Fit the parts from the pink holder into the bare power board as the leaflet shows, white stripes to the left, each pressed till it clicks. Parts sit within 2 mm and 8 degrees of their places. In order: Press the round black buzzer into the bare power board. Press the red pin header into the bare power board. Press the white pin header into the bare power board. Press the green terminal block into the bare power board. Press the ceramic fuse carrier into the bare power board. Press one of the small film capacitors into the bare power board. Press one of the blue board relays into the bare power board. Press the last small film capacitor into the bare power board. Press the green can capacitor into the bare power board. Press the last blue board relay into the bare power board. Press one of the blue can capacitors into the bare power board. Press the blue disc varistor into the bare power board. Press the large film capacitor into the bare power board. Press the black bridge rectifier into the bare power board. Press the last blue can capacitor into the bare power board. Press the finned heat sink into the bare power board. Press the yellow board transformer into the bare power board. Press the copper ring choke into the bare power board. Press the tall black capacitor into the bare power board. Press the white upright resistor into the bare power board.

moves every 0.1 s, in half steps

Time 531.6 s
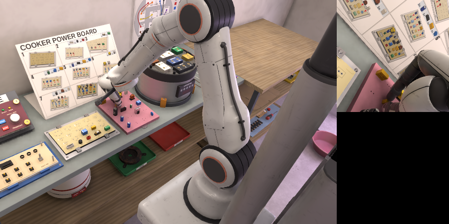C540 R469689485524593528434494575000t521553677i523579679m509562605r486557594l470555584e527551396

Rt502516494i503485494m500499495r500500496l501501496
Ri503484494r500500496
Rm500500495r500500496l501501496
Rm500500495r500500496
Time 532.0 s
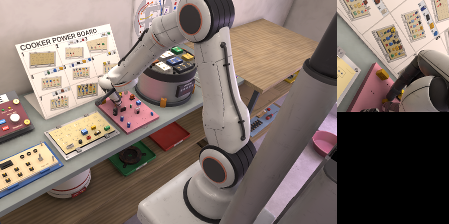C540 R469689485524593528434494575000t521555676i524578678m509561600r486557589l470557580e527551396

Rm500500496r500501496l500501497
Rm500500496r500501496l500501497
Rm500500496r499501496l500501497
Rm500500496r499501496l500501497
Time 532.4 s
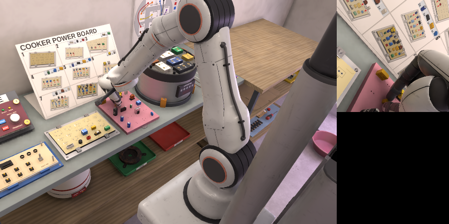C540 R469689485524593528434494575000t521554676i524578678m509561594r486558584l470558575e527551396

Rm500501496r500501497l500501497
hold
R501498498m500502498r500502498
hold
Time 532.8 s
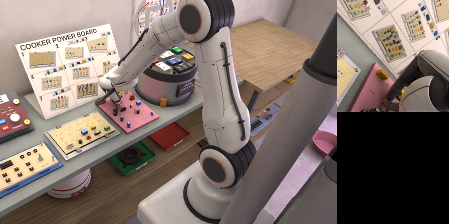C540 R469689485524593528434494575000t521554676i524578678m509563590r486559580l469559573e527551396

hold
R503486499
R503474499
R503456499
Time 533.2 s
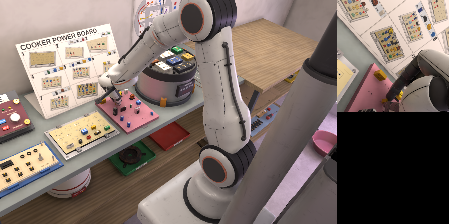C540 R469686485524593528434494575000t521554676i524578678m509564589r486560580l469559572e528550395

R503446499
R503452499500506500500
R501468496500514500500
R496484492500528500500t503516495r499501499
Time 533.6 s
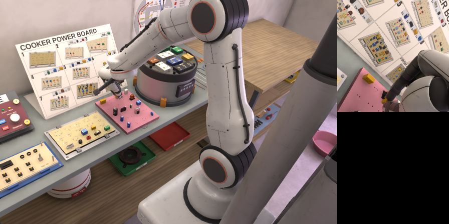C540 R469677484525593527438494578000t521554676i524578678m509564589r486560580l469559572e532547390

R494496487500540500500
R494500483501552498500
R493500480499562497500
R491500479499566497500
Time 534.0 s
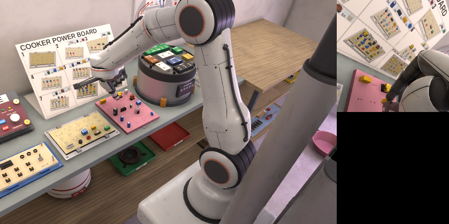C540 R468676481533593516471494596000t522555676i524578678m509564589r485561579l469559572e524550391

R493500480499568497500
R493500478499568497500
R495500479499566497500
R495500479499566497500
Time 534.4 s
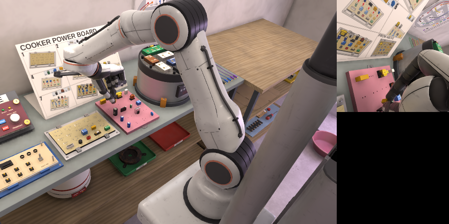C540 R466676475536593497522495597000t522555676i524578678m509564589r485561579l469559572e512558395

R496500482499564497500
R496500482499568497500
R496500482499568497500
R499500480499568497500
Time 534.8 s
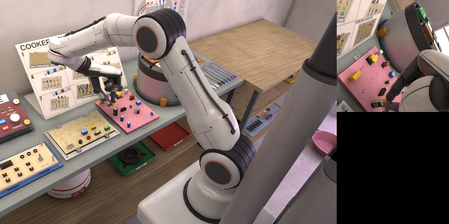C540 R464676470530593480566495575000t522555676i524578678m509564589r485561579l469559572e503568402

R501500481499566497500
R501500481498566499500
R501500481498568499500
R501500479498568499500
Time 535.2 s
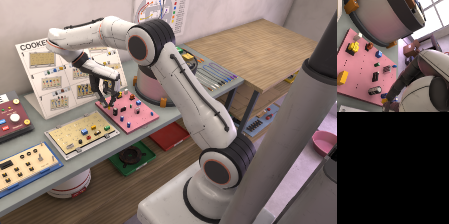C540 R463676465517593468594495534000t522555676i524578678m509564589r485561579l469559572e499578410

R501502479498566499500
R504500478498568499500
R504500478498566499500
R505500476498566499500
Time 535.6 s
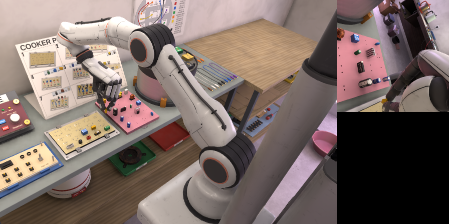C540 R462676459500593464599495486000t522555676i524578678m509564589r485561579l469559572e501583416

R505500476498566499500
R505498476498566499500
R503498475497564501500
R504504478499554502500
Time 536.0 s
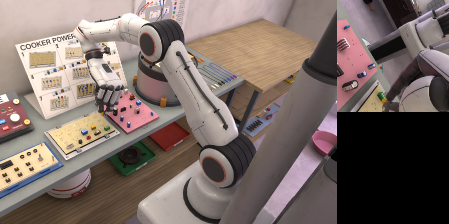C540 R461677454483593467581494441000t522555676i524578678m509564589r485561579l469559572e507579419

R504512482500544500500
R504524489498528499500
R506536496499514502500
R504534500499506502500
